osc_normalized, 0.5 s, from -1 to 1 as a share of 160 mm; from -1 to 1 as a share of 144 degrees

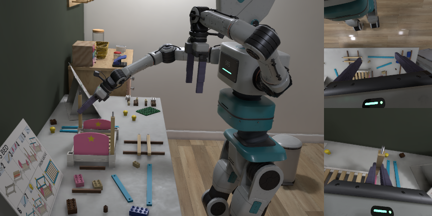R 772 -307 154, 70 -10 -70, -14 -99 0, 15. L 338 153 418, 0 0 -100, 0 100 0, 128. Base. Camera 741 1402 772, -21 -92 -33, -98 20 6

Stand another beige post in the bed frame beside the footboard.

[-0.018, 0.002, 0.056, 0.000, 0.000, 0.000, 1.00, 0.000, 0.000, 0.000, 0.000, 0.000, 0.000, -1.00, 0.000, 0.000, 0.000]
